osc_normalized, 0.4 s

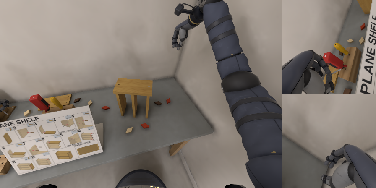R 703 -199 441, 0 0 -100, 97 24 0, 21, tips 15 29 124, 23 64 126, 6 65 125, -10 40 66, -22 39 60. L 404 666 257, 20 4 -98, -85 51 -15, 0, tips 17 -39 106, 19 -54 107, 7 -44 68, -10 -42 60, -21 -40 54. Base. Head 0 47. Camera 129 0 668, 68 0 -73, 0 -100 0

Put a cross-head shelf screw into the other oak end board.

[-0.005, 0.020, -0.017, 0.006, -0.006, 0.028, 0.57, 0.000, 0.000, 0.000, 0.000, 0.000, 0.000, 0.000, 0.000, 0.000, 0.000, 0.000, 0.000, 0.000, 0.000, 0.000, 0.174, -0.496, 0.125, 0.189, -0.189, -0.190, 0.99, 0.000, 0.000, 0.000, 0.000, 0.000, 0.000, 0.000, 0.000, 0.000, 0.000, 0.000, 0.000, 0.000, 0.000, 0.000, 0.000, 0.000, 0.000, 0.000, 0.000]
